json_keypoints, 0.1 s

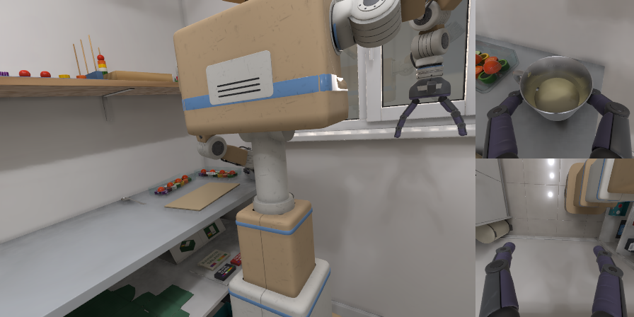R 248 -383 262, 0 0 -100, 0 100 0, 126, tips 0 -74 146, 0 74 147. L 503 366 43, 77 39 -50, 45 -89 -1, 81, tips 0 52 146, 0 -46 147. Base. Camera -646 -362 381, 79 58 -18, 57 -81 -12
{"right": {"points": [248.2, -383.4, 381.7, 247.9, -456.3, 261.6, 248.0, -310.2, 261.8], "thumb": [0.0, -74.4, 146.1], "index": [0.0, 73.6, 146.7]}, "left": {"points": [410.4, 319.4, 103.3, 525.7, 321.1, 42.6, 480.1, 411.6, 43.2], "thumb": [0.0, 51.8, 145.9], "index": [0.0, -46.2, 146.6]}, "base": [0.0, 0.0, 0.000]}

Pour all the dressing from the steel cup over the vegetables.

{"right": {"points": [247.9, -383.6, 381.7, 247.6, -456.4, 261.6, 247.7, -310.3, 261.9]}, "left": {"points": [410.4, 318.8, 128.6, 522.4, 327.0, 68.1, 483.4, 404.5, 68.6], "thumb": [0.0, 26.0, 143.9], "index": [0.0, -9.5, 139.6]}, "base": [0.1, 0.0, 0.000]}
